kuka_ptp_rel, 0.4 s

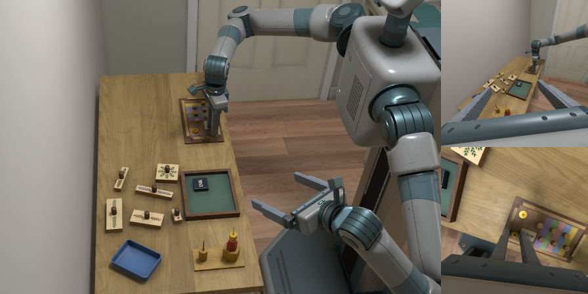R joints 59 46 -72 121 -111 96 57, 492 -216 40, 0 0 -100, 24 -97 0, 28. L joints -8 53 44 133 -65 79 -23, 409 339 327, 45 -79 -40, -85 -52 5, 128. Torso joints 756. Base. Camera 719 1203 1319, -13 -71 -69, -99 13 6

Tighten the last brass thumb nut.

R: PTP_REL {A1 4.43, A2 0.63, A3 -5.59, A4 0.12, A5 1.40, A6 -3.17, A7 -43.38}
L: PTP_REL {A1 0.12, A2 0.20, A3 0.04, A4 -0.01, A5 0.13, A6 -0.04, A7 0.19}
SET_torso({t1 -1.6})
